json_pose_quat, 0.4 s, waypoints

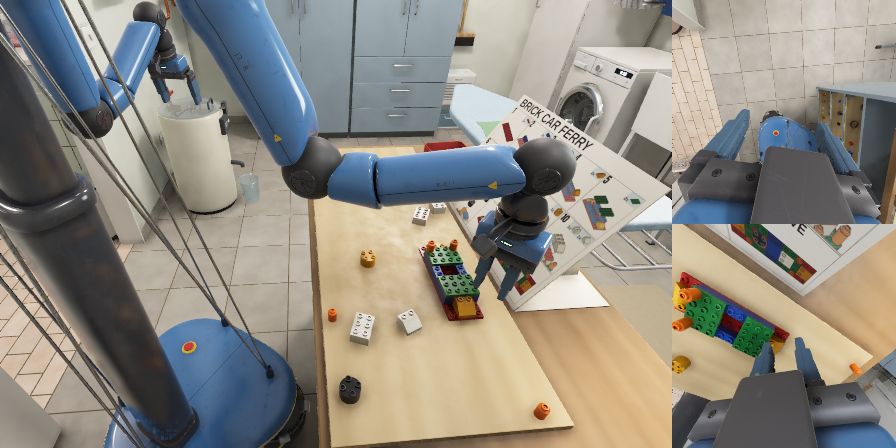R 202 -672 88, 0 0 -100, -18 -98 0, 31. L 412 304 160, 21 5 -98, 34 -94 2, 94. Base. Camera -294 -650 531, 69 39 -61, 51 -86 2
{"right": {"position": [0.202, -0.672, 0.088], "rotation": [0.002, -0.996, 0.090, -0.002], "gripper": 0.031}, "left": {"position": [0.412, 0.304, 0.160], "rotation": [0.009, -0.979, -0.175, -0.107], "gripper": 0.094}, "base": [0.000, 0.000, 0.000]}

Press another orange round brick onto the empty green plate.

{"right": {"position": [0.117, -0.744, 0.088], "rotation": [0.002, -0.916, 0.401, -0.001]}}
